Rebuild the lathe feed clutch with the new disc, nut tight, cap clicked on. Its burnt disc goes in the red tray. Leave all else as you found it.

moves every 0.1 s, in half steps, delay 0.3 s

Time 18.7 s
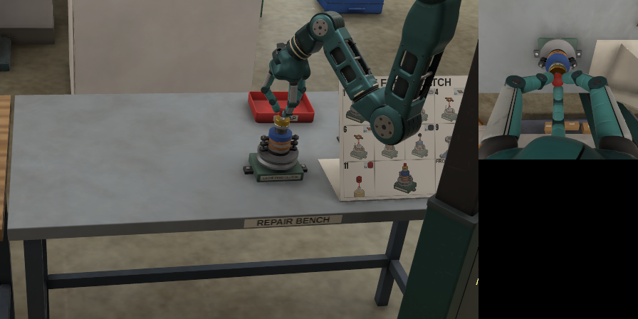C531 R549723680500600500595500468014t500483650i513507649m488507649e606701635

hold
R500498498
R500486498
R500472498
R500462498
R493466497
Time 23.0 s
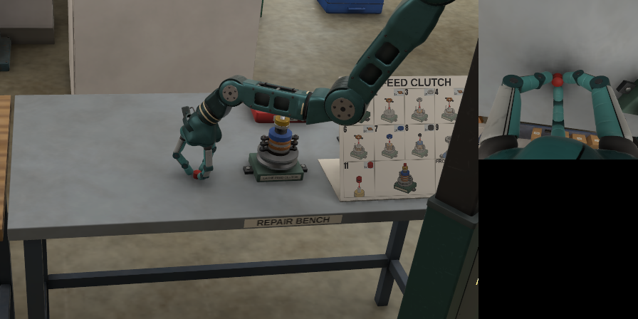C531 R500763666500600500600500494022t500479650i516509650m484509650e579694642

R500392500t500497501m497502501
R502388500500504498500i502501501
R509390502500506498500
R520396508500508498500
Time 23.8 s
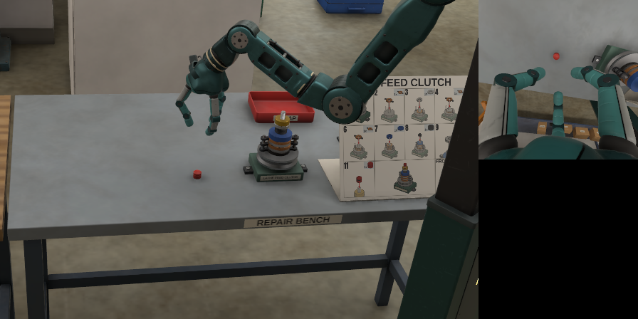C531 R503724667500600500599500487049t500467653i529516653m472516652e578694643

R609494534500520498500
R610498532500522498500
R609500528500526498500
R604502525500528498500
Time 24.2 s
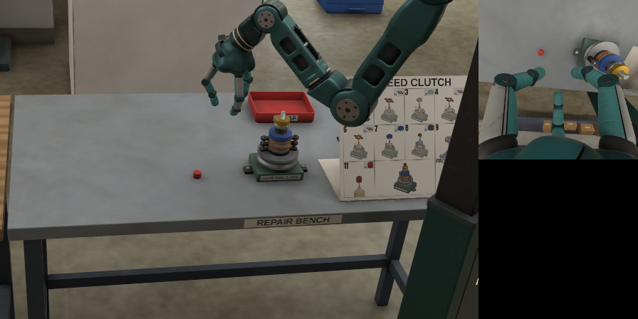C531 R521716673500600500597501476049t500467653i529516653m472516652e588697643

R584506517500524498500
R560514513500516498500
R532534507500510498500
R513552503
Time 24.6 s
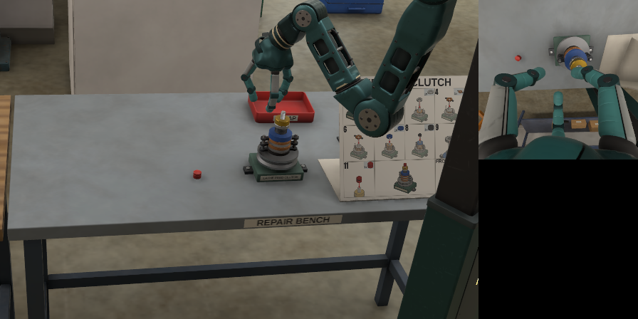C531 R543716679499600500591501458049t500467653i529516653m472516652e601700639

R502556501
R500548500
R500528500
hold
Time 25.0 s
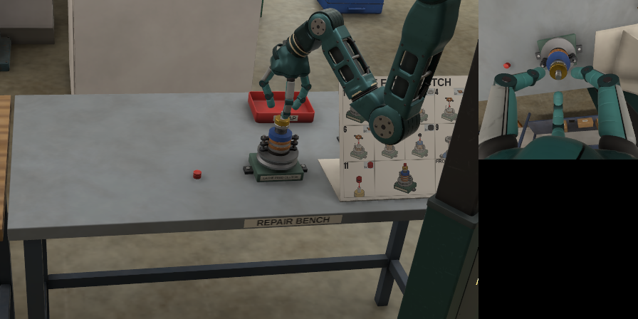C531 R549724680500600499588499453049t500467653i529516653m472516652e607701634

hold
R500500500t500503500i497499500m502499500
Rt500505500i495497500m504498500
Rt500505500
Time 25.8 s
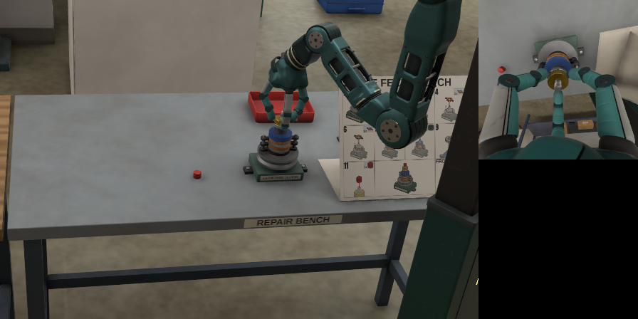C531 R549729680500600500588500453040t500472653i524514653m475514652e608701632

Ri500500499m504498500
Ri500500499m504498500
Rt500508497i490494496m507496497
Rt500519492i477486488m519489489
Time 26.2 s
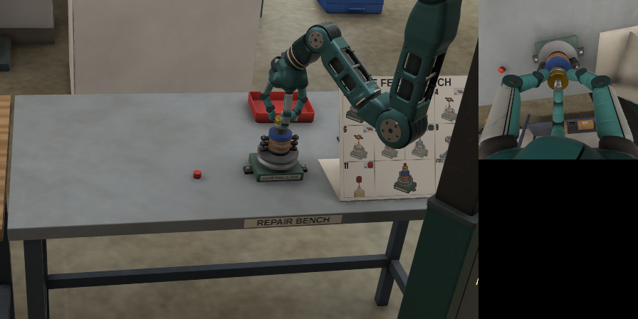C531 R549729680500600500588500453033t500474653i521512653m479512653e608701632

Rt500526487i468481480m528484481
hold
Rt500527485i467480476m530483478
Rt500530483i464479473m533481475
Rt500533480i461477468m536479471
hold
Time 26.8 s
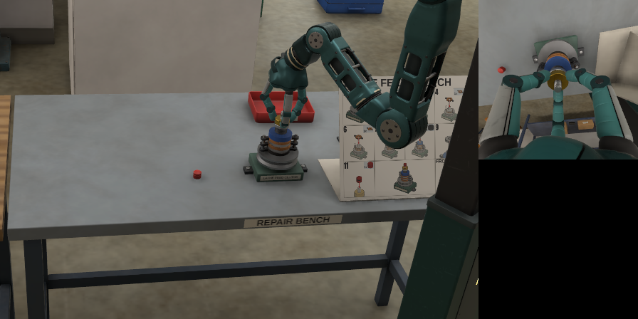C531 R549729680500600500588500453028t500477652i519511652m481511651e608701632

Rt500532481
hold
hold
R500496500
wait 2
R500496500500462500500
R500496500500424500500
R500496500500408502500t500530483i463478472m534481474
R500496500500406502500t500525487i469482479m528484481
R500496498500406500500t500523489i470482481m527485483
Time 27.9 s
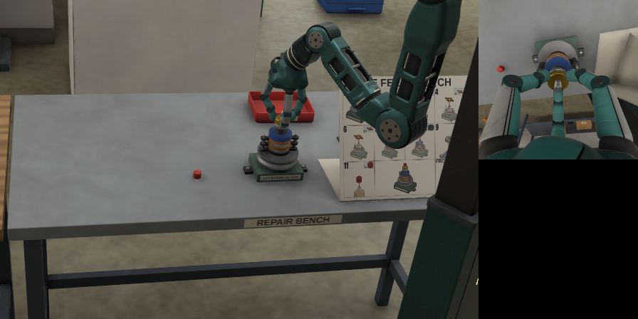C531 R549729680501600500595499469028t500477652i519511652m482511651e607701634

R500496498500412500500t500519491i475485485m522487487
R500498498498444500500t500507497i491494496m508495496
Rt500499500i500500499m499500500
Rt500499500i501500500
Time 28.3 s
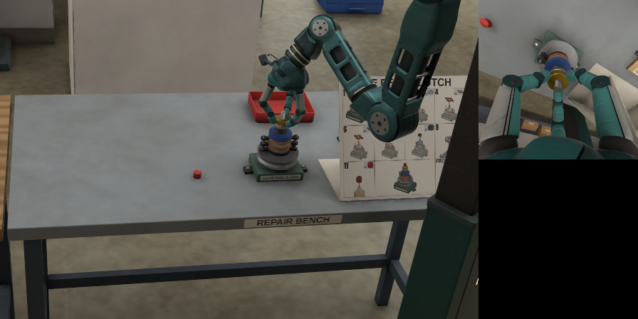C531 R549729680500600501594499535028t500477652i520511652m481511651e602700640

R498498499t500499500i501500500m499501500
R498498500500500500500t500498500i501500500m499501500
R500500500t500495500i505503500m495503500
Ri506503499m494504500
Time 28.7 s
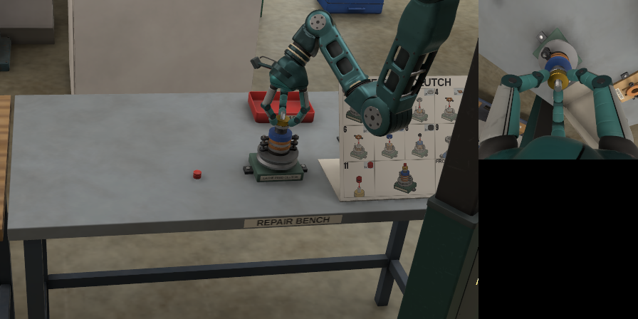C531 R549729680500600500587500550033t500475652i522513653m480512652e601700642

Rt500497500m495503500
Rt500498500i502501500
R500500500500506500500t500497500i502501500m498501500
R500500500500532500500t500492500i506503500m493504500
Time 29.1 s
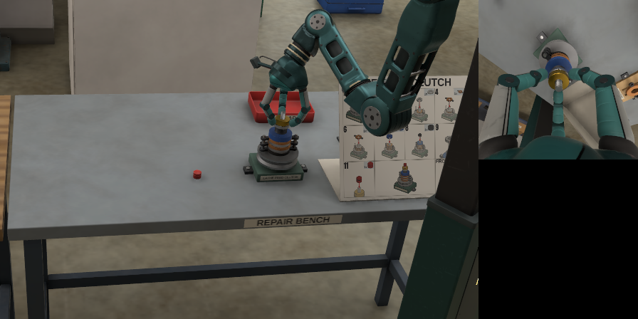C531 R549728680500600500587500550044t500470652i527515652m474515652e601700642

R500500500500560500500t500487500i511506500m489506500
R500500500500574500500t500486500i513507500m487507500
R500500498500576500500t500490500
R500500498500578500500
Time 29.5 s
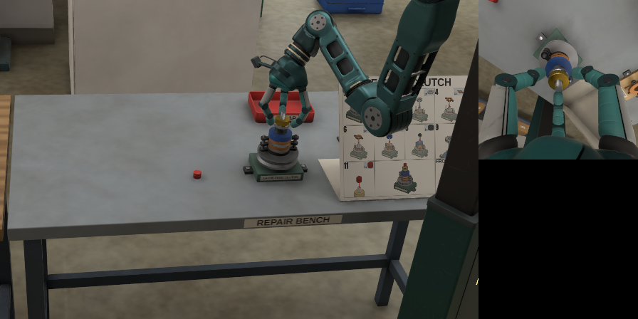C531 R549729680500600500593500536055t500464652i531518652m469518652e603700639

R500500500500572500500
R500500500502546500500t500497500i503502500m497502500
hold
hold
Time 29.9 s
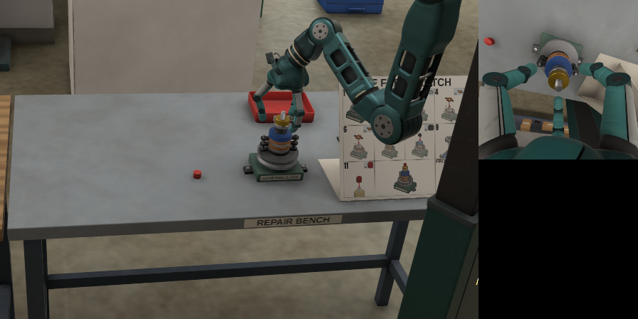C531 R549729680500600499598500482079t500452652i542524652m459524652e607701634

R501500504
R497500521
R493498539
R490498545
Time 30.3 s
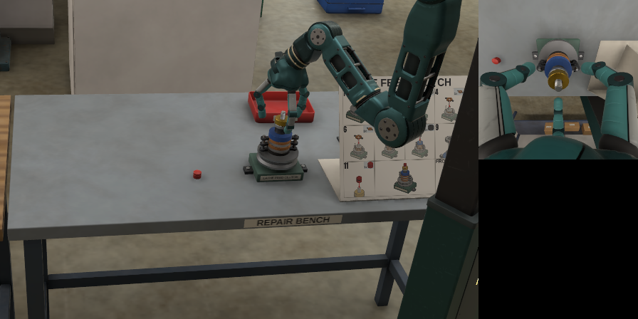C531 R549729680500600500595500468084t500449652i544525652m456525652e608701633

R494500543
R508500535
R524498531
R526500533m509495500
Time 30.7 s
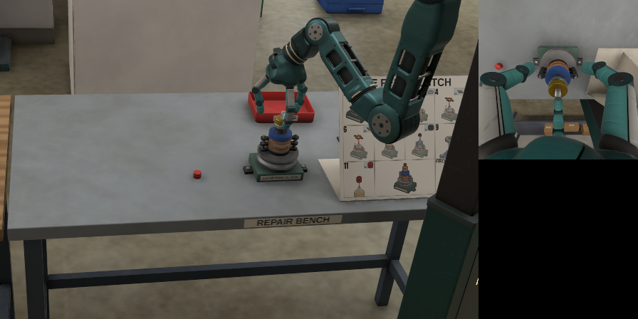C531 R548728687501600500595499469086t500449652i544525652m454526652e603700638

R520500534m512493500
R510500533m513492500
R498500525m511494500
R487500513m501499500
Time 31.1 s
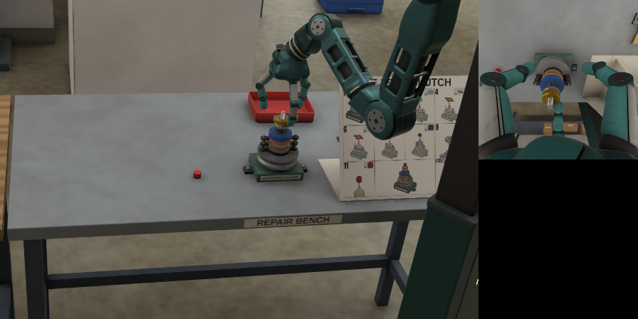C531 R552728693501600500595499469091t500449652i544525652m449530652e603700641

R478498503m497502500
R472498494
R465498490m496502500
R460500479499502502500m493504501
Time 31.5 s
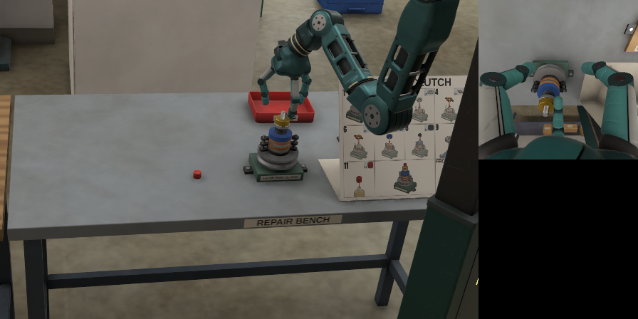C531 R551728697501600500595499469082t500449652i544525652m460523652e601699643

R460502468m490506501
R466504459m486508501
R478504458m484509501
R496502464m485509501
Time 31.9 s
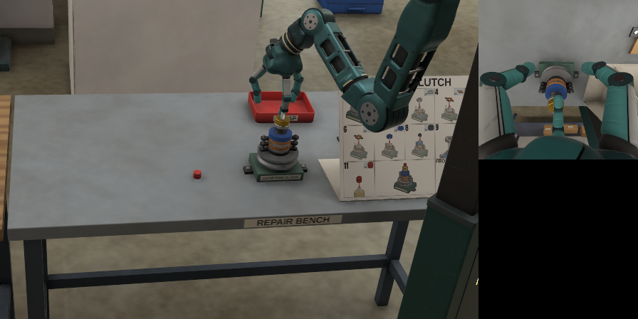C531 R546728697500600501595500469078t500449652i544525652m465520652e599699645

R507500476m492505500
R516500488m502499500
R519500495m506497500
R527500502
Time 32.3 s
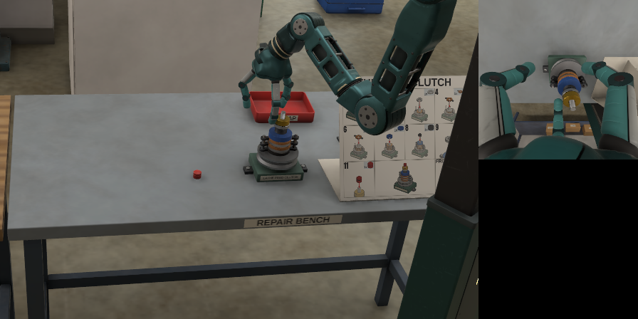C531 R541728689500600500595500468089t500449652i544525652m450529653e599700641

R533500509
R537500518m504497499
R539500528m507496499
R533500535m510494499
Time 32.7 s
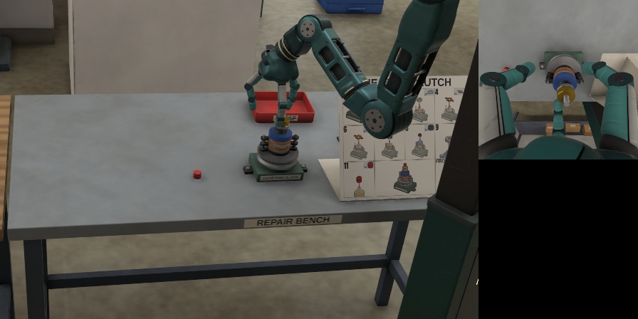C531 R545728688500600500595500468089t500449652i544525652m451528653e602700639

R521500538m512493500
R506500534m513493500
R495500524m509495500
R487498513m500500501
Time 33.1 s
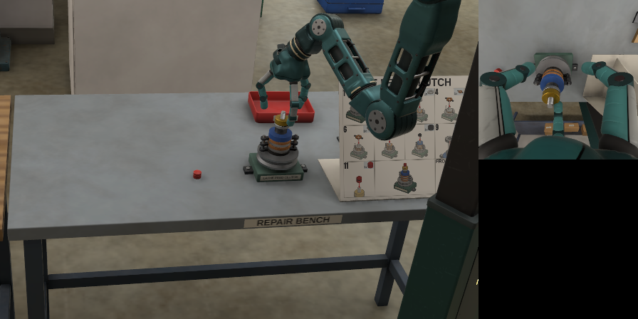C531 R552728693500600500595500468089t500449652i544525652m451528652e603700640

R479498505m496502500
R472500496m495503500
R467500489
R460502479m493504501
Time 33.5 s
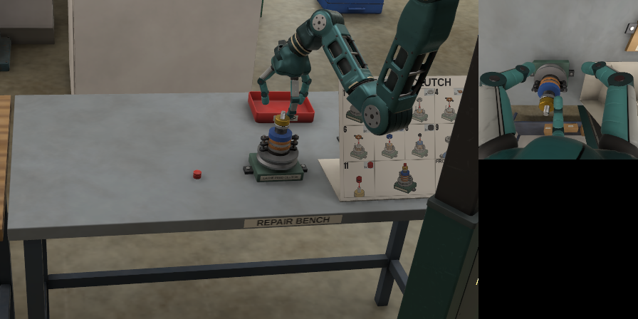C531 R551728697500600500595500468082t500449652i544525652m460523653e601699644

R460504468m490505501
R466504459m487508501
R478502458m484509501
R494502464m484509500
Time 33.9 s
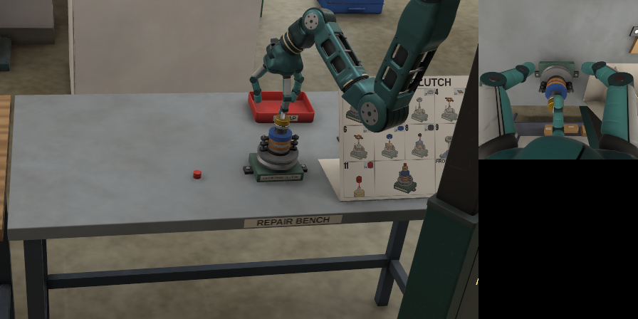C531 R545728697500600500595500469078t500449652i544525652m466520652e598699644

R507500476
R516500488m501499500
R521500495m506497500
R527502502
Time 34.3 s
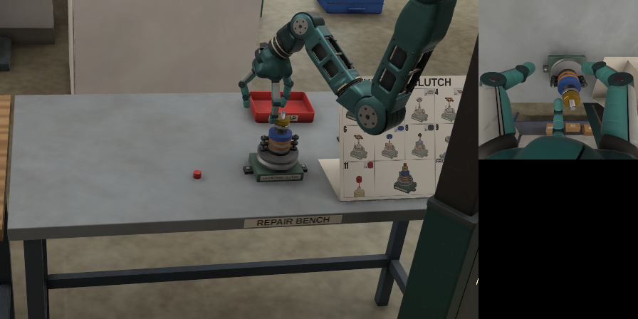C531 R540728689500600500595500468089t500449652i544525652m451528652e599700641

R529500508
R523500509m505497500
Rm507496500
Rm508495500
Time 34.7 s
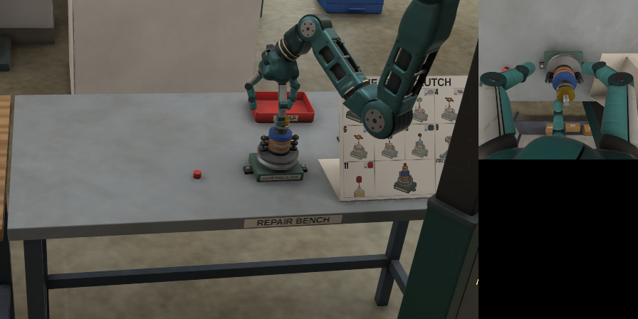C531 R545728688500600500595500468089t500449652i544525652m451528652e602700639

Rm510495500
Rm511494500
R499498506m512493500
R512500516m513492500
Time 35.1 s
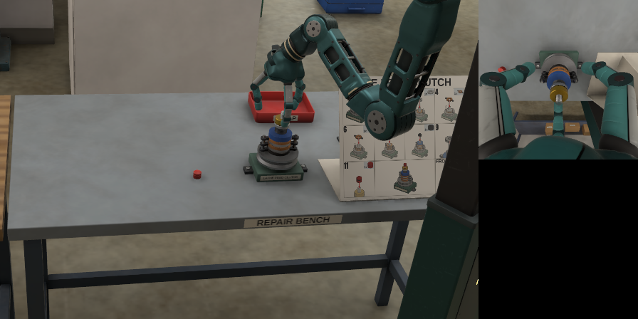C531 R547728688500600500595500468090t500449652i544525652m450529652e603700639

R525500527m514492499
R529500534m515491499
R522500540m517490499
R507500537m516491498
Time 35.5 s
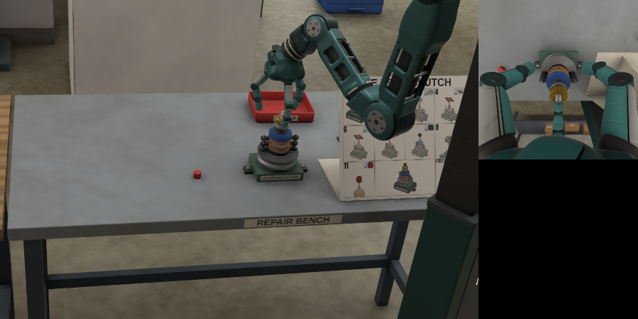C531 R548728689500600499595500468090t500449652i544525652m450529653e603700639

R496500528m511494498
R487500515m496502500
R481498507m491505501
R473498498m491505501
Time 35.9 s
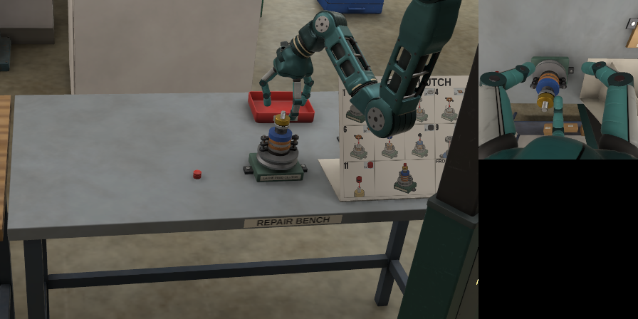C531 R553728696500600500595500468078t500449652i544525652m465520651e602700642

R469500491m494503501
R462500480m494504501
R460502470m490505501
R462504462m487508501
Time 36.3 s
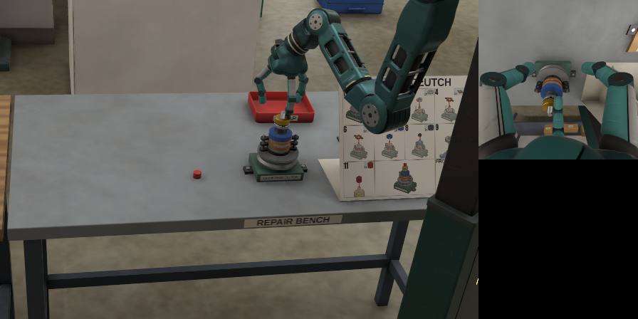C531 R549728698500600500595500468080t500449652i544525652m462522651e600699644

R474504459m484509501
R491504463m484510501
R506502472m487508500
R515500486m501500500
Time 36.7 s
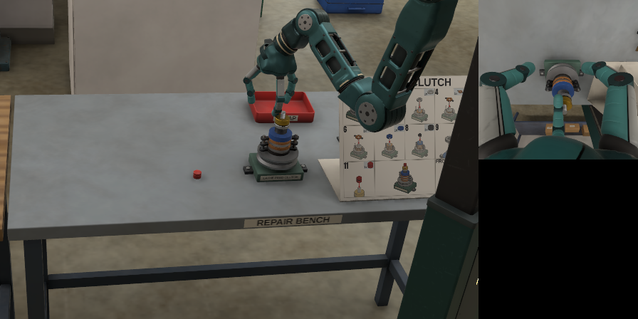C531 R541728693500600500595500468080t500449652i544525652m463522652e598699643

R519500495m506497500
R525500502
R530500507m504498500
R537500516m505497500
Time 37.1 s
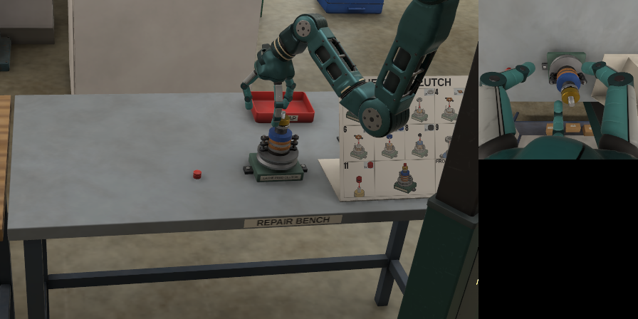C531 R542728688500600500595500468089t500449652i544525652m450529653e601700640

R539498526
R533498535m510494499
R523500538m512493499
R510500535m513493499
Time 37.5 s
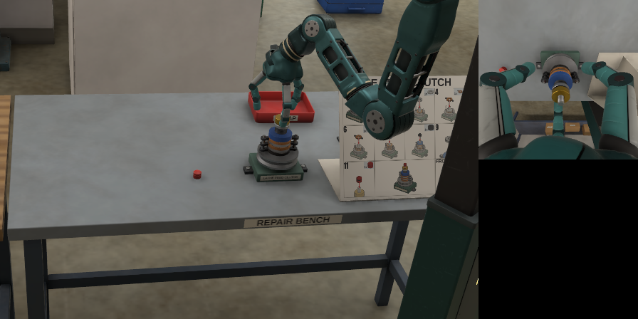C531 R548728689500600500595500468091t500449652i544525652m449530653e603700639

R498500527m511494499
R487500515m500500501
R479500507m496502501
R473498498m495503501
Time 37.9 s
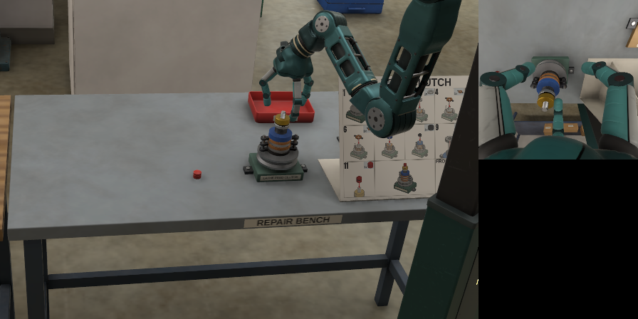C531 R553728696500600500595500468082t500449652i544525652m459524652e602700642

R467498491
R461500481m494503500
R458502471m491505500
R464504461m488507500
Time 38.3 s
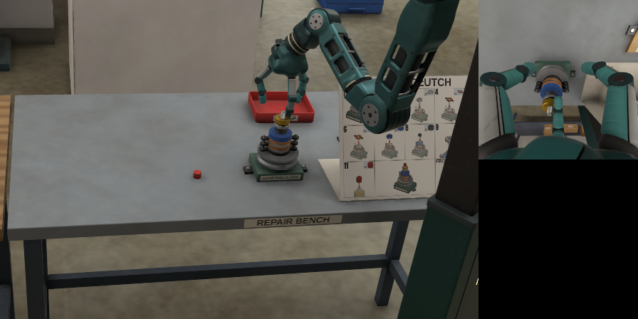C531 R549728698500600500595500469081t500449652i544525652m462522652e600699644

R476504458m485509501
R491504463m484509501
R504502472m487508500
R513500487m501500500
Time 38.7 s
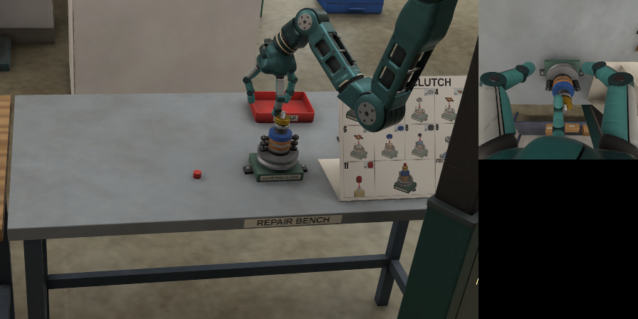C531 R541727693500600500595500468080t500449652i544525652m463521651e598699643

R519500493m505497500
R527500502m506496500
R532500507
R537500518m504498500
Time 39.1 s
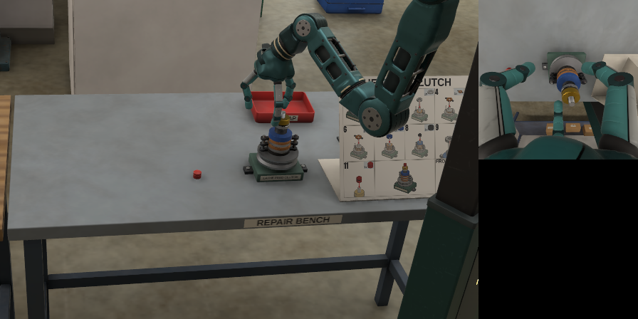C531 R542728688500600500595500468090t500449652i544525652m449529652e600700641

R537498526m507496500
R533498533m510494500
R523500538m512493500
R510500535m513493500
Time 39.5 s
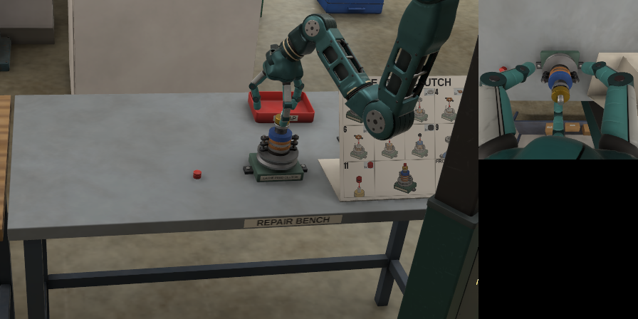C531 R548728689500600500595500468091t500449652i544525652m448530652e603700639

R498500527m511494499
R487500515m501500500
R479500507m496502500
R473498498
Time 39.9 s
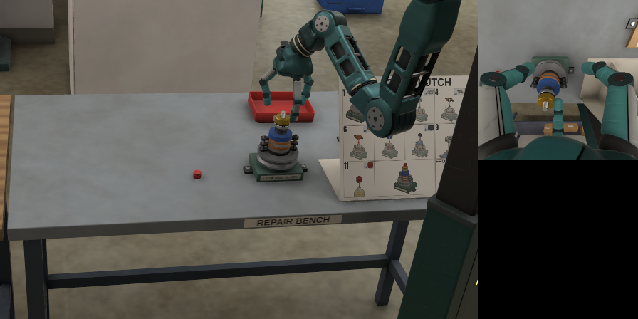C531 R553728696500600500595500468083t500449652i544525652m459524652e602700642

R467498491m496502500
R461500481m494504501
R460502470m491505501
R464504461m488507501
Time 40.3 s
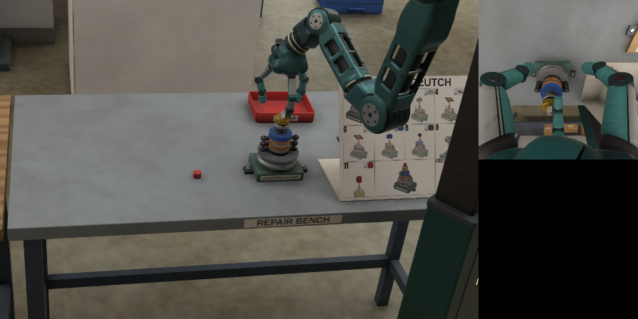C531 R549727698500600500595500469081t500449652i544525652m462522652e600699644

R476504458m485509501
R492504465m484509501
R504502474m486508500
R513500485m500500499
